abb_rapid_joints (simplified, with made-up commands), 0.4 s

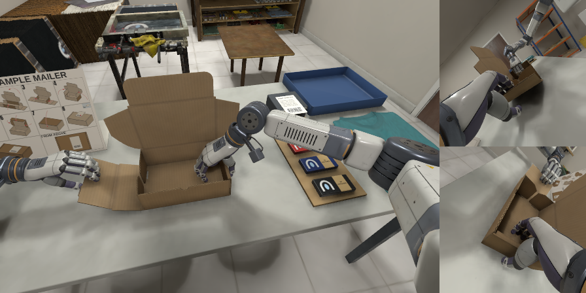R joints 62 40 -72 96 89 -64 -39, 513 -93 20, 0 -6 -100, 5 100 -6, 65, tips 15 10 125, 20 87 125, 4 93 125, -13 85 122, -26 84 111. L joints 37 43 -25 64 125 -92 -89, 537 266 59, -1 -64 -77, 2 77 -64, 37, tips 15 -22 124, 21 -74 125, 4 -74 125, -13 -73 122, -27 -76 109. Torso joints 640. Base. Head -12 46. Camera 127 -17 552, 68 -14 -72, -21 -98 0
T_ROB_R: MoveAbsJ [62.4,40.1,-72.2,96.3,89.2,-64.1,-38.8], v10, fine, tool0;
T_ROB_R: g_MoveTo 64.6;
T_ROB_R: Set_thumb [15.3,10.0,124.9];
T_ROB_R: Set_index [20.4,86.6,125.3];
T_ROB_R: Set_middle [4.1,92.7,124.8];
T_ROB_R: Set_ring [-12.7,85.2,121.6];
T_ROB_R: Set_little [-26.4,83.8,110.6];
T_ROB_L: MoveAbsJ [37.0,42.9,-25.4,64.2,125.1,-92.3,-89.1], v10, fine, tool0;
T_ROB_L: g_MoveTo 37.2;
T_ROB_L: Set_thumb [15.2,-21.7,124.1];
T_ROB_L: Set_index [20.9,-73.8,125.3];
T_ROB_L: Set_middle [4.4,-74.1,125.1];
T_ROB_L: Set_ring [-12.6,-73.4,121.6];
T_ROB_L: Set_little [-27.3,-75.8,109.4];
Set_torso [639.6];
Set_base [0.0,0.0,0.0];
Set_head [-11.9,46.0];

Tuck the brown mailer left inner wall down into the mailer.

T_ROB_R: MoveAbsJ [62.4,39.6,-73.0,95.6,88.3,-64.7,-38.5], v20, fine, tool0;
T_ROB_R: g_MoveTo 45.9;
T_ROB_R: Set_thumb [15.4,14.6,124.4];
T_ROB_R: Set_index [20.4,81.5,125.2];
T_ROB_R: Set_middle [4.1,86.0,124.7];
T_ROB_R: Set_ring [-12.7,82.7,121.6];
T_ROB_R: Set_little [-27.3,84.7,108.9];
T_ROB_L: MoveAbsJ [37.0,42.4,-25.6,63.8,124.6,-92.0,-89.4], v20, fine, tool0;
T_ROB_L: g_MoveTo 36.5;
T_ROB_L: Set_thumb [15.1,-21.2,124.0];
T_ROB_L: Set_index [20.9,-72.6,125.1];
T_ROB_L: Set_middle [4.4,-72.3,125.0];
T_ROB_L: Set_ring [-12.6,-73.1,121.6];
T_ROB_L: Set_little [-27.3,-75.6,109.4];
